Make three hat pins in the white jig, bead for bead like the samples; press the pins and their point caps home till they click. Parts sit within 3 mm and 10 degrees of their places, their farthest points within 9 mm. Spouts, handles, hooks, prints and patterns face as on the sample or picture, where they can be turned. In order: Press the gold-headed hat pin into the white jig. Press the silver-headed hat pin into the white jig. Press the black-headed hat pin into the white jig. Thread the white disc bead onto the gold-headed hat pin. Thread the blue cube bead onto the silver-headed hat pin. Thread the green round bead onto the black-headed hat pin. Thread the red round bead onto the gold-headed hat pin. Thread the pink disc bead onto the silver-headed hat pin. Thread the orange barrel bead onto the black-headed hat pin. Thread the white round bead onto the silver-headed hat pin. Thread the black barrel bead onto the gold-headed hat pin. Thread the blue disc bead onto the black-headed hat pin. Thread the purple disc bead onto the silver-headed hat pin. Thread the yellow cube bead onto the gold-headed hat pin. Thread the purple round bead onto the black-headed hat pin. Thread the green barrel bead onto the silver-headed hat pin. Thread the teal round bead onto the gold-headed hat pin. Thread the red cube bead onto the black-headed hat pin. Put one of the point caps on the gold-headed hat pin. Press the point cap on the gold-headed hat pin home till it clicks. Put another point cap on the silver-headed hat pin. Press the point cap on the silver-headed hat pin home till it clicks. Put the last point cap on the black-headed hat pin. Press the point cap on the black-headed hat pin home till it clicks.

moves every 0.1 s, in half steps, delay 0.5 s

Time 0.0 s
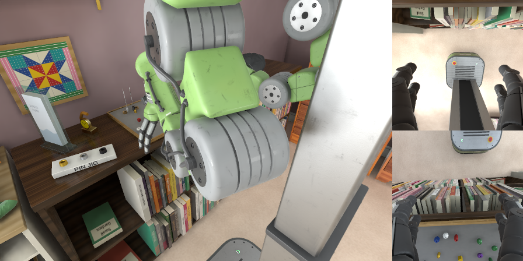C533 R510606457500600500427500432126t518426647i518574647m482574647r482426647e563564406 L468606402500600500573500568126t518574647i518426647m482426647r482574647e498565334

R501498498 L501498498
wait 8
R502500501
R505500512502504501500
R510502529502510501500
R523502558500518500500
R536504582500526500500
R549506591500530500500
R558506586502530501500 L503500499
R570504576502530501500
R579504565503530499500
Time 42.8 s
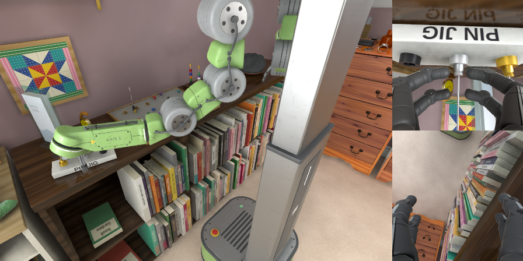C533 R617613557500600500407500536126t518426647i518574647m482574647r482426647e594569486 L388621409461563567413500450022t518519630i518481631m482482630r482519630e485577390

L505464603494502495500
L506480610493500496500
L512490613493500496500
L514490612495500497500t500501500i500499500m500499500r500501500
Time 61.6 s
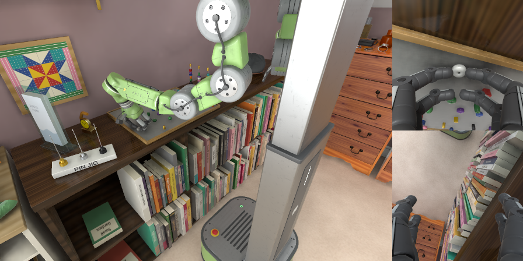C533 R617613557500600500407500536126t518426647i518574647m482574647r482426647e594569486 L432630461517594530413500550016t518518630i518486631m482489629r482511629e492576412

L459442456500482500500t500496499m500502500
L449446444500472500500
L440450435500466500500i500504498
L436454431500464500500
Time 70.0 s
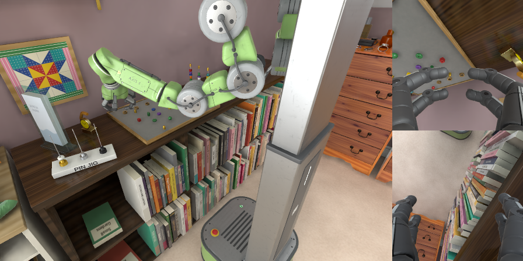C533 R617613557501600500407500536126t518426647i518574647m482574647r482426647e594569486 L420599453487586549402497480027t518521631i518479631m482478630r482521630e498569405

L587526567495514497500
L588526565496516498500i500501500
L589526564496516498500r500499500
L589526564496516498500
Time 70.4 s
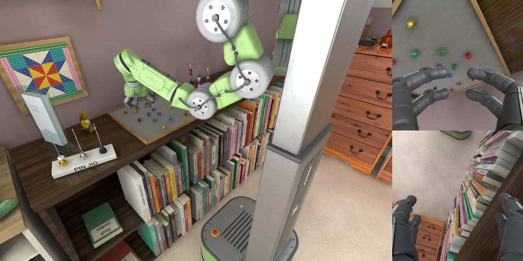C533 R617613558500600500407500536126t518426647i518574647m482574647r482426647e594569486 L437605468493588547400497491025t518521631i518479631m482479630r482521630e506572406

L589526564496516498500
L590526562496516498500
L591526560496514498500t500499500m500501500
L590526557496514498500
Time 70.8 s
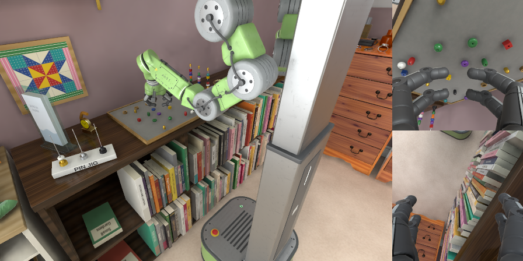C533 R617614558500600500407500536126t518426647i518574647m482574647r482426647e594569486 L458611484500590543400498503024t518521631i518480631m482480630r482521630e512574406

L587524554496514498500
L580520550498514499500
L562516537498510499500
L541512525498506499500
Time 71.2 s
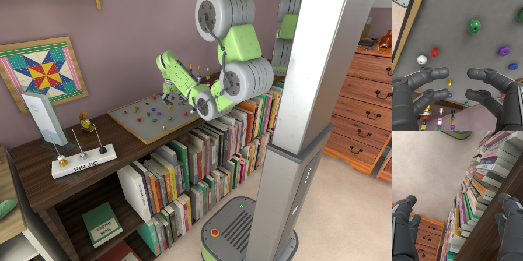C533 R617614558500600500407500536126t518426647i518574647m482574647r482426647e594569486 L474616495504591540401499513024t518520631i518480631m482480630r482520630e513575407

L522504511501504498500
hold
hold
L499498497500500500500
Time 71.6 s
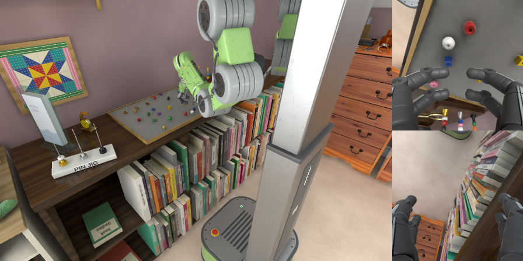C533 R617614558500600500407500536126t518426647i518574647m482574647r482426647e594569486 L493622507508593537403499523023t518520631i518480631m482480630r482520630e514576413

hold
hold
hold
hold
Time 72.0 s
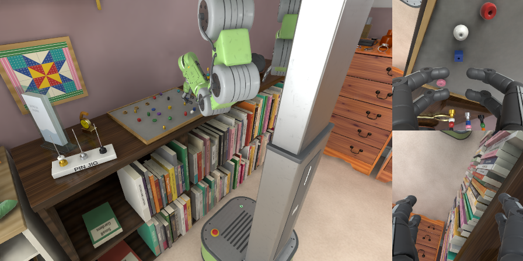C533 R617614558500600500407500536126t518426647i518574647m482574647r482426647e594569486 L496623509509593537403500524023t518520631i518480631m482480630r482520630e514576414

L498498495
L496500494
hold
hold
hold
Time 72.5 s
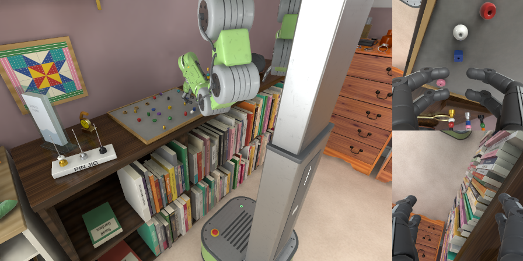C533 R617614558500600500407500536126t518426647i518574647m482574647r482426647e594569486 L496623509509593536403500524023t518520631i518480631m482480630r482520630e514576414

L500516496500498500500
L501532494
L501540494500498500500
L500532496
L499520497
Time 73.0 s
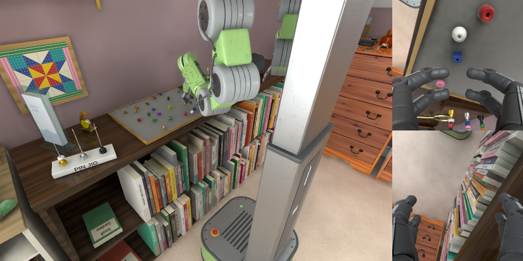C533 R617614558500600500407500536126t518426647i518574647m482574647r482426647e594569486 L495623509509593536403500524023t518520631i518480631m482480630r482520630e514576414

L499506497
hold
Lt500498500i500503500m500502500r500498500
Lt500495500i500505500m500505500r500495500
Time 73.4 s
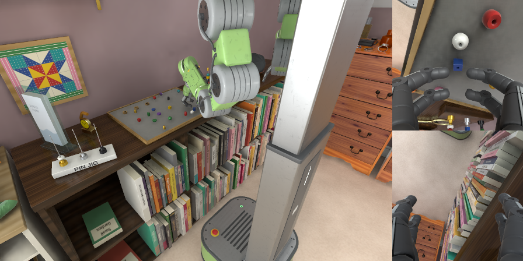C533 R617614558500600500407500536126t518426647i518574647m482574647r482426647e594569486 L495628508509593536403500523023t518520631i518480631m482480630r482520630e514578413

Li500505500
Lt500496500i500505500m500505500r500495500
Lt500497500i500505500m500505500r500495500
Lt500497500i500505500m500505500r500495500
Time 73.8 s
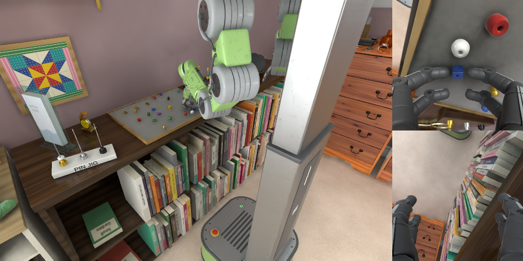C533 R617614558500600500407500536126t518426647i518574647m482574647r482426647e594569486 L495631508509593536403500523023t518520631i518481631m482480630r482520630e514578412

Lt500502499i500500499m500505500r500495500
Lt500502499i500499499m500505500r500495500
Lm500505500r500495500
Lm500505500r500495500
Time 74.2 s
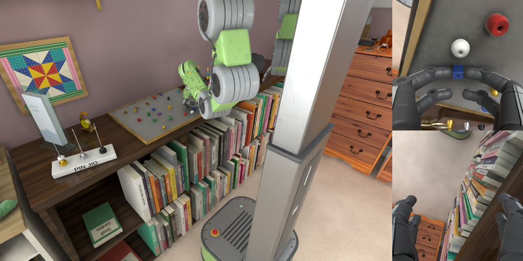C533 R617614558500600500407500536126t518426647i518574647m482574647r482426647e594569486 L495631508509593536403500523012t518514631i518486631m482486630r482514630e514578412

Lt500498500i500501500m500501500r500499500
Lt500496499i500505498m500503498r500497498
Lt500497500i500502500m500503499r500497499
Lm500502499r500498499
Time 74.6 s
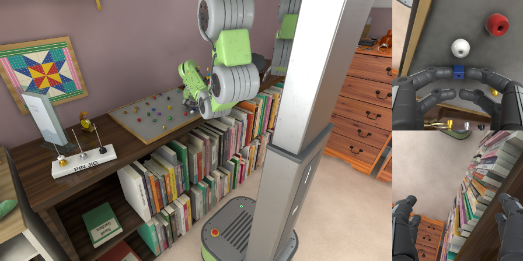C533 R617614558500600500407500536126t518426647i518574647m482574647r482426647e594569486 L495631508509593536403500523014t518516630i518486630m482492630r482508630e514578412

Lt500497499i500504498m500505498r500495498
Lt500496497i500506496m500506496r500494496
hold
L499496497t500495498i500507497m500507496r500493496
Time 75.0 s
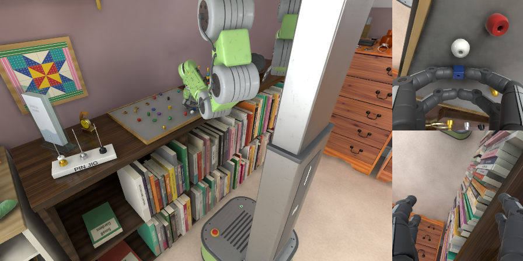C533 R617614558500600500407500536126t518426647i518574647m482574647r482426647e594569486 L495631508509593536403500523011t518514630i518487630m482494630r482507630e514578412

L491480491i500506498
L479464483
L461458470500496500500
L444458459500492500500
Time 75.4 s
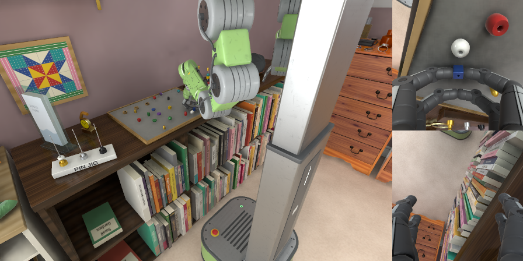C533 R617614558500600500407500536126t518426647i518574647m482574647r482426647e594569486 L495631508509593536403500523010t518513630i518487630m482494630r482506630e514578412

L427462449500488500500
L416468444500486500500
L413472437500484500500
L411472436500482500500
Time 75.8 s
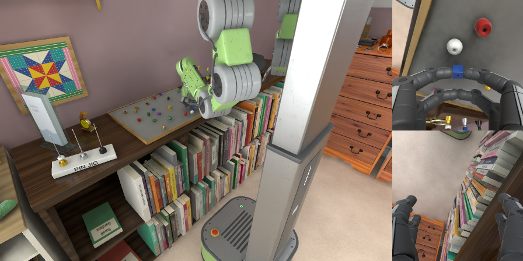C533 R617614558500600500407500536126t518426647i518574647m482574647r482426647e594569486 L492626507509593537403500523010t518513630i518487630m482494630r482506630e514577412

L412474435497482501500
L412470435499482502500
L414472431499482502500
L414472429500482500500
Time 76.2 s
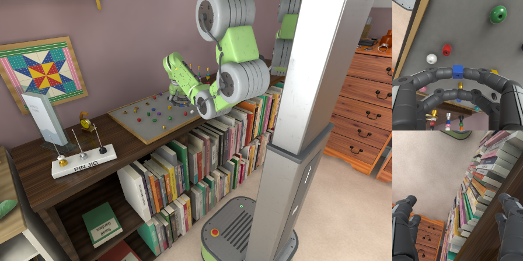C533 R617614558500600500407500536126t518426647i518574647m482574647r482426647e594569486 L477619496506592538401500514010t518513630i518487630m482494630r482506630e513576409

L417472428500482500500e477496502
L418472427499482502500
L419472425497482501500
L419470425497482501500
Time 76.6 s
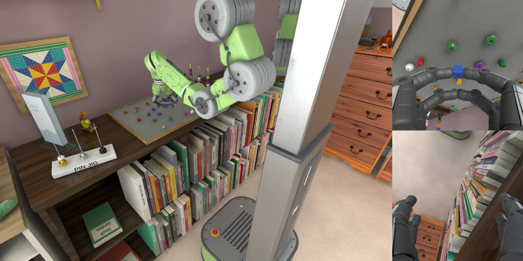C533 R617614558500600500407500536126t518426647i518574647m482574647r482426647e594569486 L458613483501592538400500502010t518513630i518487630m482494630r482506630e511574407

L421470424499482502500
L422472422499482502500
L424472418500482500500
L426470419500482500500
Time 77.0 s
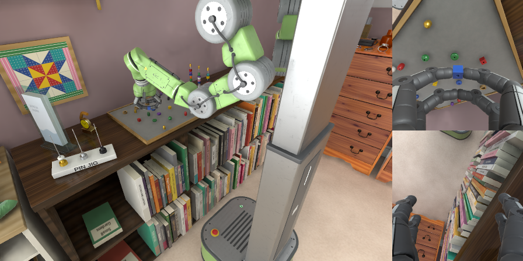C533 R617613558500600500407500536126t518426647i518574647m482574647r482426647e594569486 L439607467496593538401501488010t518513630i518487630m482494630r482506630e506571407

L429472418499482502500
L429472417499482502500
L430472415499482502500
L433470414499482502500
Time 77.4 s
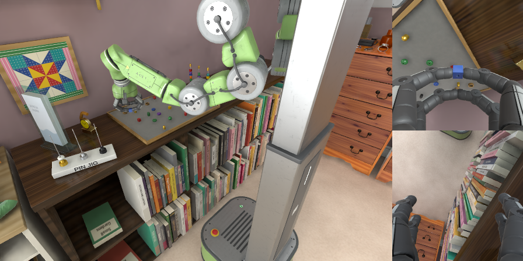C533 R617613558500600500407500536126t518426647i518574647m482574647r482426647e594569486 L422601451491593537403501475010t518513630i518487630m482494630r482506630e497568407

L436472413497482501500
L438474414497484501500
L440478417499486502500
L446484424499488502500
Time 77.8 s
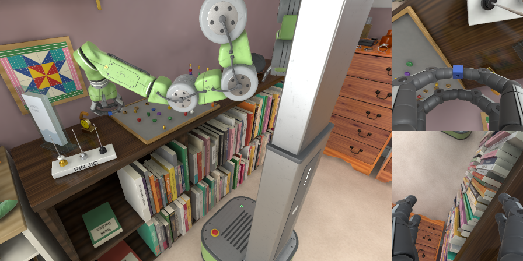C533 R617613557500600500407500536126t518426647i518574647m482574647r482426647e594569486 L409596437487592536406501465010t518513630i518487630m482494630r482506630e490565405

L459496442500492500500
L476508464
L490508484499498502500
L498502495
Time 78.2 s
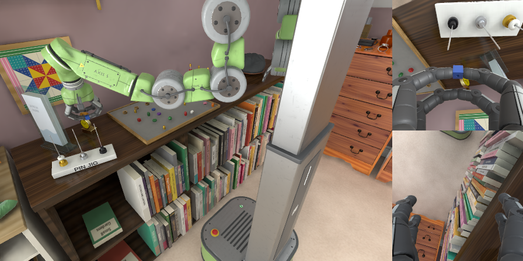C533 R617613557500600500407500536126t518426647i518574647m482574647r482426647e594569486 L395591419483593533411500455010t518513630i518487630m482494630r482506630e479559400

hold
hold
hold
hold
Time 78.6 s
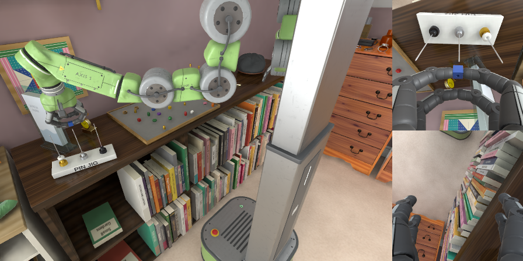C533 R616613557500600500407500536126t518426647i518574647m482574647r482426647e594569486 L387591409482593533413501451009t518513630i518487630m482494630r482506630e472556395

L502500501
L504500502
L504498502
hold
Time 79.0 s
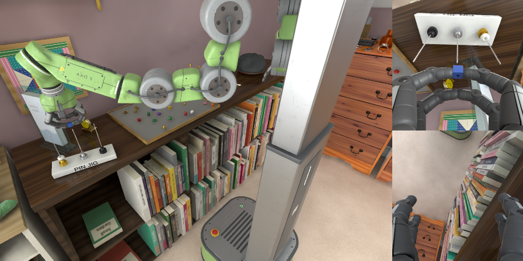C533 R617613557500600500407500536126t518426647i518574647m482574647r482426647e594569486 L387591408481593532413500450009t518513630i518487630m482494630r482506630e472556395

hold
hold
L503508499
L503518499
L503520499
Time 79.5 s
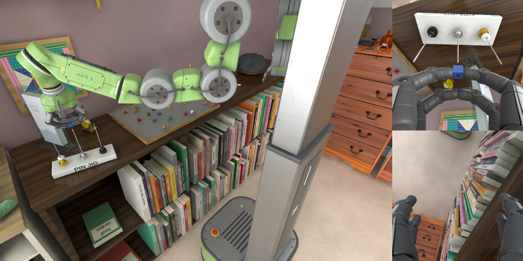C533 R616613557500600500407500536126t518426647i518574647m482574647r482426647e594569486 L387591409481593532413500450009t518513630i518487630m482494630r482506630e472557396

L501516498
L501508498
hold
hold
L503518499504500502500
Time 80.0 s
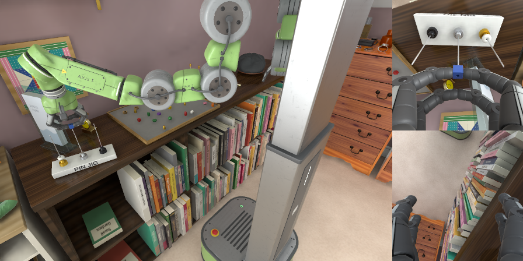C533 R617613557500600500407500536126t518426647i518574647m482574647r482426647e594569486 L387594409481593533413500450009t518513630i518487630m482494630r482506630e472558396

L503540499507500504500
L503566499517500511500
L502576501525500517500
L502578501528500516500
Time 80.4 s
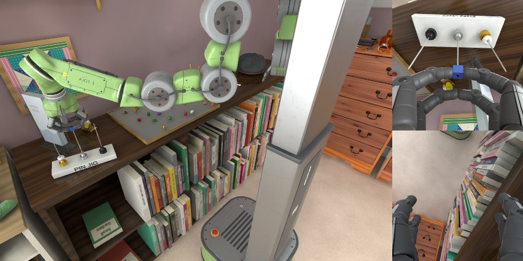C533 R617613557500600500407500536126t518426647i518574647m482574647r482426647e594569486 L387595409481593533413500450009t518513630i518487630m482494630r482506630e473559396

L502566501524500514500
L501552503515500510500
L501538503t500497499i500505498m500505498r500495498
L499518502t500499499i500502499m500502499r500498499
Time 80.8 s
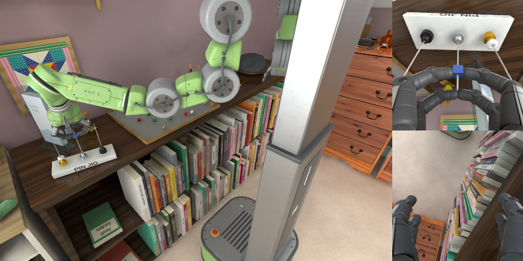C533 R617613557500600500407500536126t518426647i518574647m482574647r482426647e594569486 L387605409477589540413500450009t518513630i518487630m482494630r482506630e475563395

Lt500501500i500499500m500499500r500501500
Lt500501500i500499500
Lt500502500i500498500m500498499r500502499
Lt500503500i500498500m500498500r500502500
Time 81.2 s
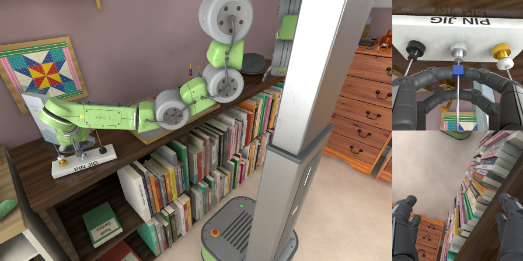C533 R617613557500600500407500536126t518426647i518574647m482574647r482426647e594569486 L387618409471580552413500451009t518512630i518487630m482494630r482506630e481573392

Lt500506500i500494500m500493500r500507500
Lt500507500i500492500m500488500r500512500
Lt500504500i500495500m500489500
Lt500501500i500499500r500507500
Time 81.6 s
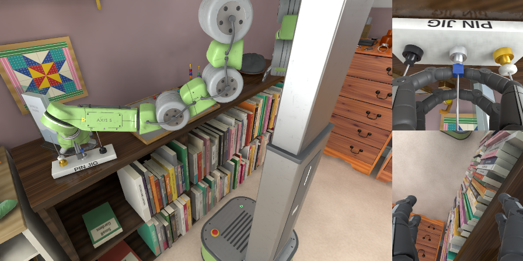C533 R617613557500600500407500536126t518426647i518574647m482574647r482426647e594569486 L387619410470580552413500451013t518514630i518485630m482493630r482508630e481573392

hold
Li500501500
hold
hold
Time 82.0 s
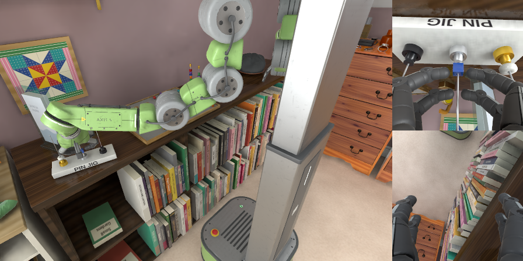C533 R617613557500600500407500536126t518426647i518574647m482574647r482426647e594569486 L387619410470580552413500451025t518521630i518480630m482485630r482516630e481573392

hold
L503474499
L503446499
L501414498
L504396502
L510386512
L520394528
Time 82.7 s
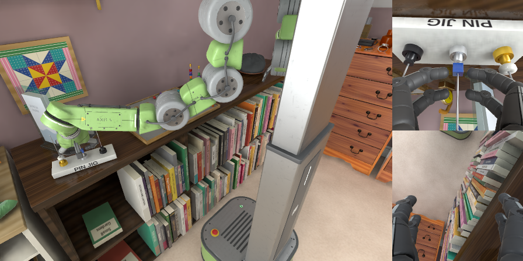C533 R616613557500600500407500536126t518426647i518574647m482574647r482426647e594569486 L387619410471580552413500450025t518521630i518480630m482480630r482520630e481573392

L536426553499500497500
L553466579495500496500i500499500m500499500r500501500
L563506593494500495500
L564528596494502495500
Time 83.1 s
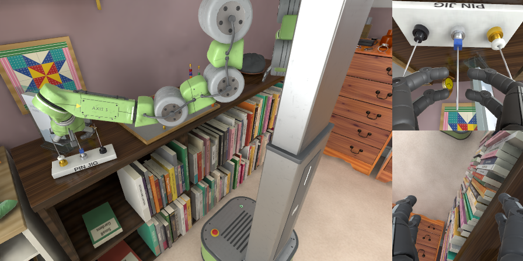C533 R617613557500600500407500536126t518426647i518574647m482574647r482426647e594569486 L387604410470580552413500450025t518521630i518480630m482480630r482520630e480568392

L564540592494502495500
L563540591495502496500t500501500
L561540590495500496500
L561540590495500496500
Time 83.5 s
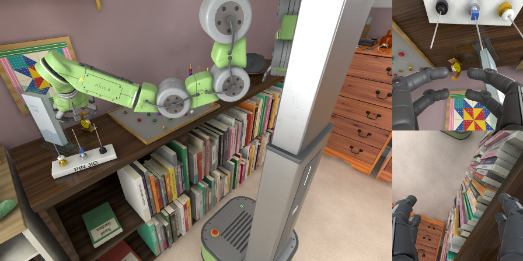C533 R616613557501600500407500536126t518426647i518574647m482574647r482426647e594569486 L393589420471581550414500450025t518521630i518480630m482480630r482520630e484564396

L563542591493502496500
L563540589493502496500m500499500r500501500
L567540586495500496500
L572540580495500496500
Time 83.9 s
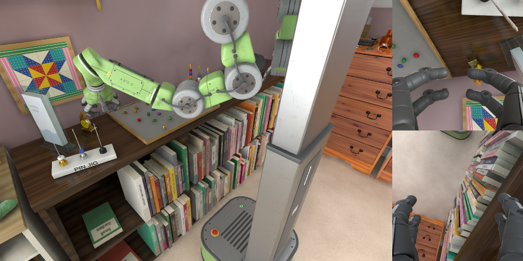C533 R617613558501600500407500536126t518426647i518574647m482574647r482426647e594569486 L406596439473585546413500450026t518521630i518479630m482479630r482521630e495569402

L580540573495500496500
L586538566495500496500t500501500i500499500
L593540556495502496500
L597540547494502495500
